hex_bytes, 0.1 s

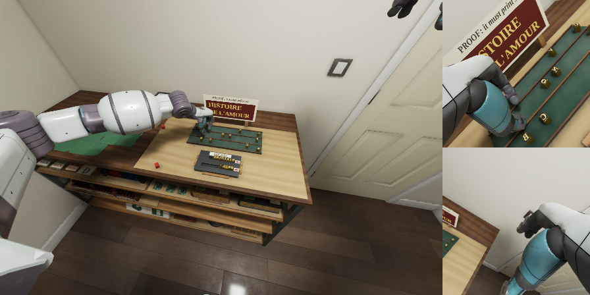R 395 42 405, 0 100 0, 20 0 98, 119, tips 21 -14 152, 30 130 154, 6 130 155. L -79 547 637, 2 100 7, -54 7 -84, 11, tips 22 -36 154, 24 -80 155, 8 -54 93. Base. Head 12 47. Camera 626, 0 74 68, 100 0 0

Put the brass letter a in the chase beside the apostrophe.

80080080080080080000080080080080080080080080080073A77F82380B7FF87BE86800800800800800800800800800800800800800800
